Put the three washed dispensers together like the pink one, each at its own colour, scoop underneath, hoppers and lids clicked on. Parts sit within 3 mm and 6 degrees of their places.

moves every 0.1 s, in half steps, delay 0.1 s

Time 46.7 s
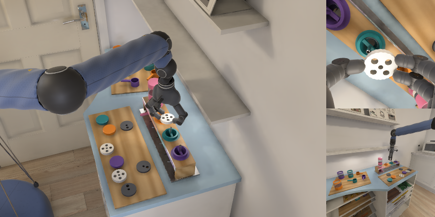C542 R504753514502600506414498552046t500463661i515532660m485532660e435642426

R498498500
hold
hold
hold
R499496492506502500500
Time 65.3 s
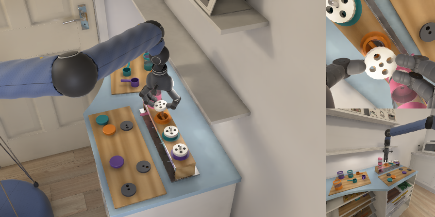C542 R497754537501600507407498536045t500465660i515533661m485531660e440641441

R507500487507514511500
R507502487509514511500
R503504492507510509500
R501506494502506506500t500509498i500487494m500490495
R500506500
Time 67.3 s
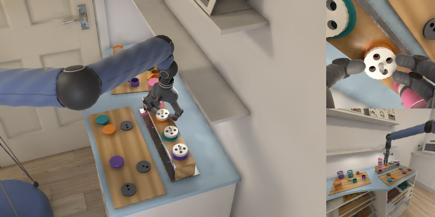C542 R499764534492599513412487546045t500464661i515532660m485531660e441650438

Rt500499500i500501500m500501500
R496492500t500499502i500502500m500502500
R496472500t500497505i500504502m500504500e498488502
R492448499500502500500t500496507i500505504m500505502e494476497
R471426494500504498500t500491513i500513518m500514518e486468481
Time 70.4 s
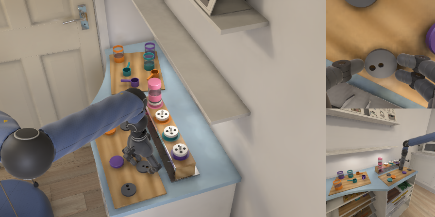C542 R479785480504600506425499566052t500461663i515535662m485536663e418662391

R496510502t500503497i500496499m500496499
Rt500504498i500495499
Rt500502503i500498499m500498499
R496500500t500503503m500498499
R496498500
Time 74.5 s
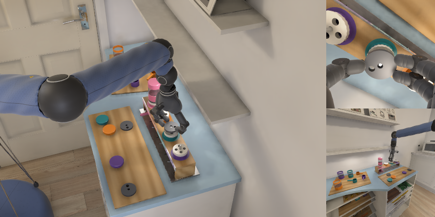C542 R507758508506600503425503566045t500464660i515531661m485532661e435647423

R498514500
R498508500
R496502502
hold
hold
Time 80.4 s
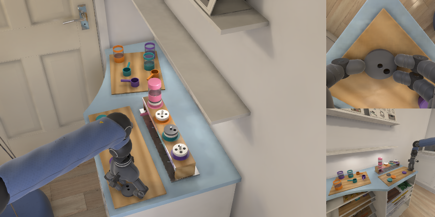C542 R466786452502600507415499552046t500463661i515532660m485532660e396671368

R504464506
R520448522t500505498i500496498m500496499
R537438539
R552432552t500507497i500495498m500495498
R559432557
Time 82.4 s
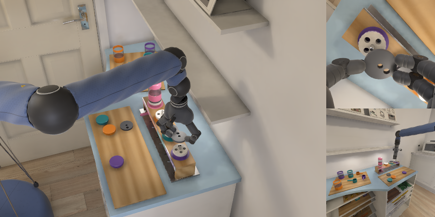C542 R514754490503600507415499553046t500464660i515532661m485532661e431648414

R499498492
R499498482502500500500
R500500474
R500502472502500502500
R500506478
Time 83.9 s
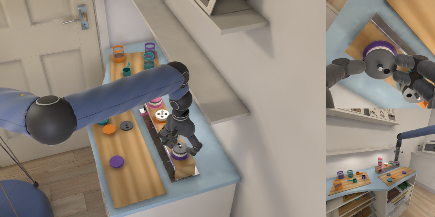C542 R515762483501600508415497553046t500464660i515532661m485532661e430653410

hold
R496498502t500509497i500492497m500492497
Rt500503499i500497499m500497499
Rt500499501i500501500m500501500
R498492500t500498504i500502500m500502500
R496474500t500497505i500504501m500504501e500486506
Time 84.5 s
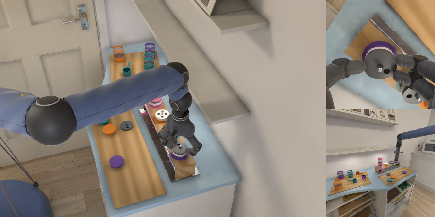C542 R515762483502600508415497553046t500463660i515532661m485532661e430653410

R492452499t500494508i500505503m500505503
R473428494500502500500t500491513i500514517m500513517
R453422492m500512517
R433444514500504500500m500508511
R421480541498506500500t500497502
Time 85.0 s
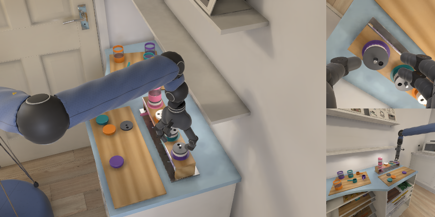C542 R511750482502600508415497553071t500453675i515546675m485546675e425648405

R421510563498506502500t500499500i500500501e502504502
R426526572498506502500t500501499e511504515
R430534576500506502500t500500499e516510519
R430536576500506502500e518512523
R432538576500506502500e520512526
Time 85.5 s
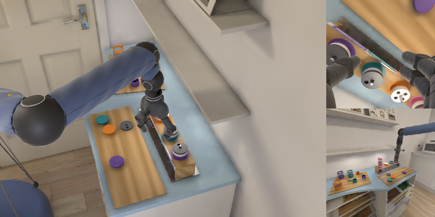C542 R491752497503600507419498558073t500452676i515548678m485548678e425648405

R434540578500506500500e525518534
R436540578500506500500e525516534
R436540576500506502500e528514544
R438540575502506502500e528516548
R438540575502506500500e528520550
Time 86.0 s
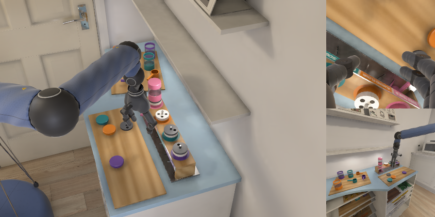C542 R474763518503600506422499563074t500451676i515548678m485548678e432650416

R442540573e526516552
R445538567500504500500
R456528552
R469518537
R484506519
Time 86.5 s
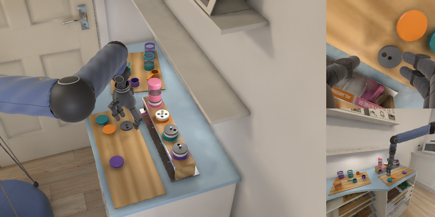C542 R460774536504600505425499566074t500451676i515548678m485548678e439653430

hold
hold
hold
R497522506t500505494i500496496m500494494
R495544510502500500500t500507493i500495495m500494493
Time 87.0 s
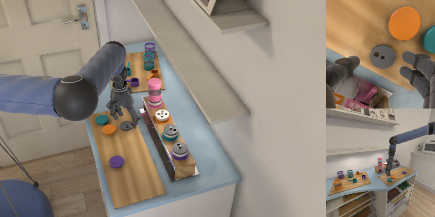C542 R458775538504600506425499566074t500451676i515548678m485548678e440654432

R495544508t500506493i500494493m500495493
R497532506t500505492i500495492m500496492e504516504
R496518502t500504494i500496493m500496493
R496510502i500496493m500496493
R498510502t500501498i500496493m500496494
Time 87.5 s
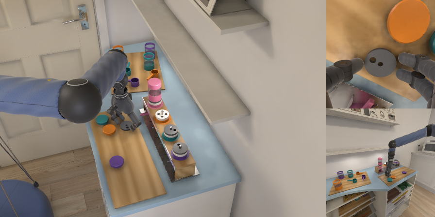C542 R458785540504600507425498566056t500460665i515539668m485538666e442659435

R498512502t500501498i500496494m500496496
R496512502t500502497i500496497m500496498
R496512502t500504497i500496499m500496499
Rt500505499i500495500m500495500
Rt500502503i500498499m500498499
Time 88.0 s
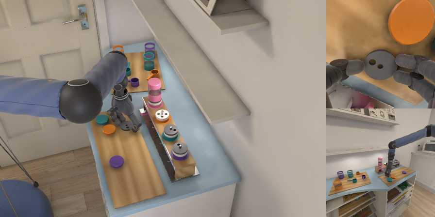C542 R458787540504600506425499566048t500462659i515533660m485532660e442660435

R496502500t500503503m500498499
R496500500
Rm500497499
R496500500t500504499i500497500m500496499
R496498500
R496496500
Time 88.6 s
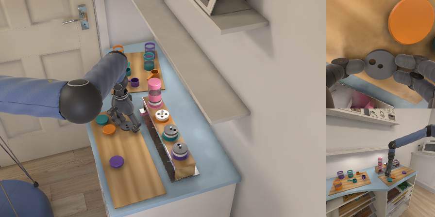C542 R458786540504600506425499566047t500463661i515532660m485532660e442660435

R496494502
R498490502
R498478500
R502466498t500505498i500497499m500495498
R516448495500494500500
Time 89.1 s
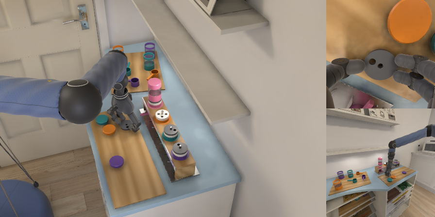C542 R458785540504600507425498566047t500463661i515532660m485532661e442659434

R529432492500490500500t500506498i500496499m500494498e491468491
R545422490500486500500e489460489
R555420489500482500500t500507497i500495498m500493497
R559422485498480500500
R561422487498478500500t500508497i500494498m500492497
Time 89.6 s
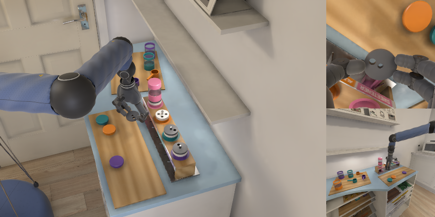C542 R468768537503600508419498558046t500464660i515532660m485532660e439650431

R568430492500480500500
R576442496500480498500e500472520
R580466501498482498500t500509497i500492498m500491497e507478536
R577488508498486498500e514492545
R559506511500490498500t500510496i500492497m500490497
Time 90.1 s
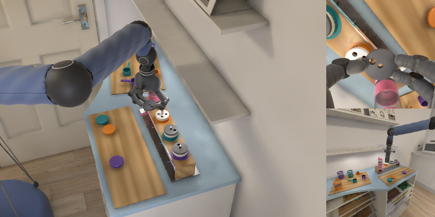C542 R487752535501600508409498541046t500464660i515532660m485532660e438642434

R539512509500494498500
R517508507t500512496i500491496m500489496
hold
hold
hold
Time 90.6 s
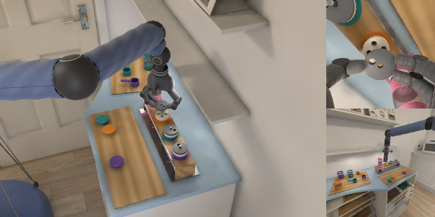C542 R497754537501600507407498537046t500464660i515532661m485532661e440643440

R499498492498500502500
R503500484496500504500
R503506484496500504500
R501510488
R500510494498500502500
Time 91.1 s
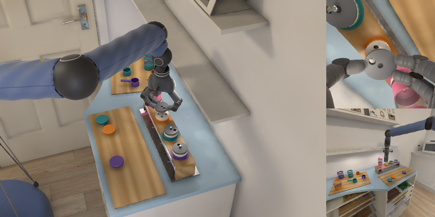C542 R498755534498600506407496537046t500464660i515532661m485532661e441643440

R498508498
R498508500
R498508500
R498508500
R496508502
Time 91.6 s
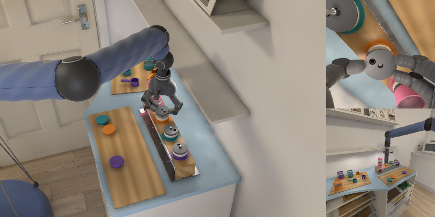C542 R498758533497600505407496537046t500464660i515532661m485532661e441645441

R496508502
R496508500
R498506500
R498502500
hold
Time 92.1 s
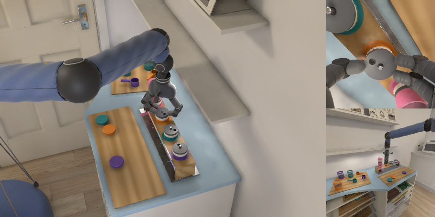C542 R498761533497600505407496537046t500464660i515532661m485532661e442647441

hold
R496498500t500509497i500493498m500492497
Rt500503499i500497499m500497499
Rt500499501i500501500m500501500
R498494502t500498504i500502500m500502500
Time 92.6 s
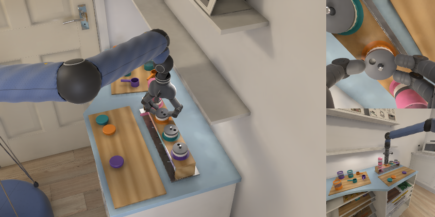C542 R498762533497600505407496537046t500463660i515532661m485532661e442647441

R496486502t500497505i500504501m500504501
R496478500t500495507i500505503m500505503
R498476500t500491513i500514517m500514517
R498482500
R498488502
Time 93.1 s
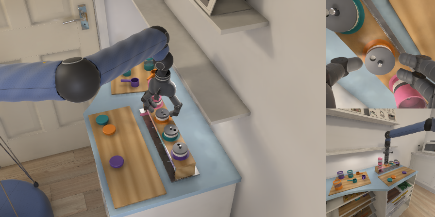C542 R498758533497600505407496537067t500455673i515544672m485544672e441645441

Rt500497502
Rt500499500
Rt500501499
Rt500500499
hold
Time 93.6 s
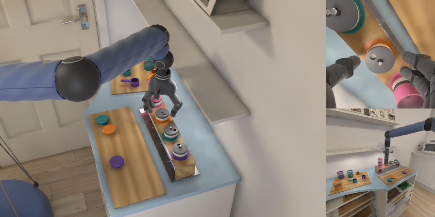C542 R498758533497600505407496537074t500452676i515548678m485548678e441645441

Rt500493502i500506502m500506502
Rt500483504i500517503m500520503
Rt500466502i500533502m500528502
Rt500465498i500534499m500535498
Rt500478498i500521498
Rt500489498i500512497
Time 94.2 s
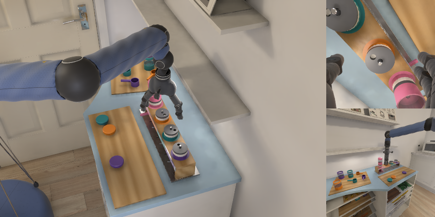C542 R498758533497600505407496537145t500415678i515583680m485582680e441645441

Rt500494498
hold
R496494500t500503500i500497500m500496500e500498502
R490474499t500512500i500488500m500488500e496488496
R482450498t500512500e491478489
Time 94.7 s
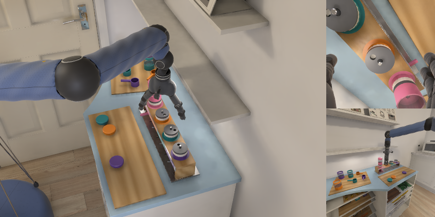C542 R498757533497600505407496537152t500410677i515587679m485587679e441644441

R470424501500502498500t500510499i500490499m500490499e487470483
R460408505t500508499i500490499m500490499e485466485
R453404514500502500500t500507500i500489500m500489500e479446494
R448410522500502502500t500506500i500488500m500488500e476428504
R441422537500502500500t500507500i500488500m500488500e473418518
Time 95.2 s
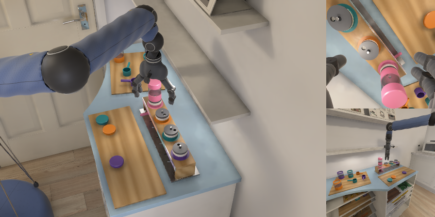C542 R489736535499600506408497538120t500426677i515568678m485568678e436634436

R432434550500504500500t500507500i500488500m500488500e480434526
R427454564t500508500i500488500m500488500e493462533
R428474574500502502500t500508500i500495500m500495500e505482540
R429496582502502500500t500509500i500495500m500495500e512496547
R433508584502504500500t500510500i500497500m500497500e514500551
